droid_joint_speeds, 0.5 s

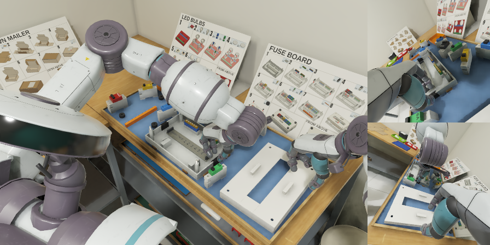R joints 129 92 -81 120 113 -68 -28, 565 -408 161, -1 0 -100, 57 82 0, 30, tips 21 23 153, 22 93 155, 9 54 92. L joints 146 -1 -110 100 97 -106 162, 621 -131 66, 0 5 -100, -37 -93 -5, 17, tips 22 -40 153, 33 -77 154, 9 -76 154. Torso joints 280. Camera -44 -398 824, 66 38 -65, 46 -89 -6

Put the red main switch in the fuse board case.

[0.00, 0.00, 0.00, 0.00, 0.00, 0.00, 0.00, 0.75, 0.000, 0.000, 0.000, 0.000, 0.000, 0.000, 0.000, 0.000, 0.000, 0.06, 0.01, 0.02, 0.00, 0.05, -0.02, -0.03, 0.81, 0.000, 0.000, 0.000, 0.000, 0.000, 0.000, 0.000, 0.000, 0.000, 0.001]
